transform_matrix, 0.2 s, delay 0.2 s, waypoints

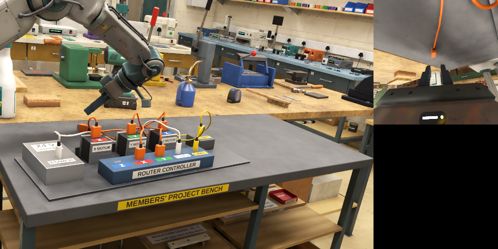R 550 201 74, -54 43 -73, -64 -77 1, 24. Base. Camera 110 -858 398, 58 77 -28, 82 -56 15
matrix: 0.553 -0.638 -0.536 0.550 -0.471 -0.770 0.430 0.201 -0.687 0.015 -0.726 0.074; gripper: 0.024
base: 0.000 0.000 0.000

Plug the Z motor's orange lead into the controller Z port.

matrix: 0.556 -0.638 -0.533 0.552 -0.470 -0.770 0.431 0.205 -0.685 0.011 -0.728 0.058
